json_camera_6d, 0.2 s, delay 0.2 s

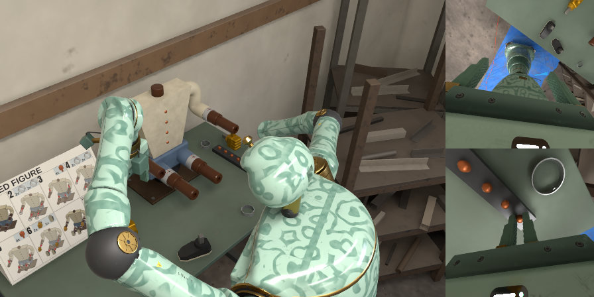R 167 99 1896, -2 79 61, 96 -15 23, 12. L -212 99 1097, -2 79 61, 41 -55 73, 110. Base. Camera 1268, 2 -79 -61
{"right": {"position": [0.167, 0.099, 1.896], "rotation": [-0.276, -0.594, 0.755, 0.961, -0.153, 0.231], "gripper": 0.012}, "left": {"position": [-0.212, 0.099, 1.097], "rotation": [-0.914, -0.265, 0.308, 0.405, -0.553, 0.728], "gripper": 0.110}, "base": [0.000, 0.000, 0.000]}

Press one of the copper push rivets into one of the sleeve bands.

{"right": {"position": [0.184, 0.043, 1.853], "rotation": [-0.310, -0.579, 0.754, 0.950, -0.164, 0.266], "gripper": 0.010}, "left": {"position": [-0.212, 0.099, 1.097], "rotation": [-0.914, -0.265, 0.308, 0.405, -0.553, 0.728], "gripper": 0.110}, "base": [0.000, 0.000, 0.000]}
